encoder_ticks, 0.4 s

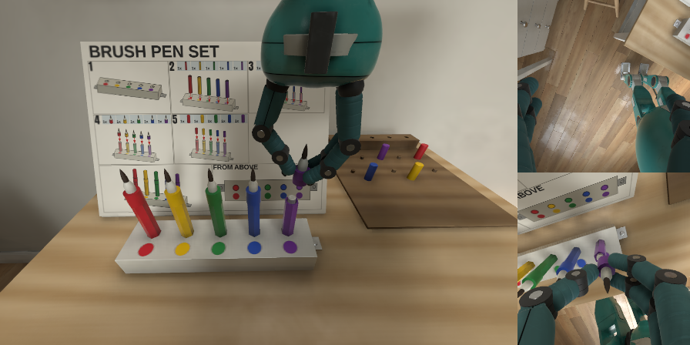R joints 70 57 -59 128 84 -96 -150, 333 -152 155, -1 -1 -100, -60 -80 2, 8, tips 0 -13 145, 12 13 146, -12 11 147. L joints 5 129 23 107 -47 94 -60, 314 358 418, 0 -1 -100, 1 -100 1, 126, tips 0 75 145, 12 -74 147, -12 -74 147. Torso joints 487. Base. Head -24 37. Camera 188 -35 278, 73 -33 -60, -41 -91 0
2847,2701,1374,3505,3005,957,345,8,0,-13,145,12,13,146,-12,11,147,2109,3520,2304,3270,1518,3112,1360,126,0,75,145,12,-74,147,-12,-74,147,487,0,0,2048,1775,2465

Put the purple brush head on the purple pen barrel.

2838,2684,1359,3499,2980,968,319,0,0,-3,141,12,4,143,-12,3,143,2109,3519,2304,3270,1518,3112,1360,126,0,75,145,12,-74,147,-12,-74,147,487,0,0,2048,1775,2465
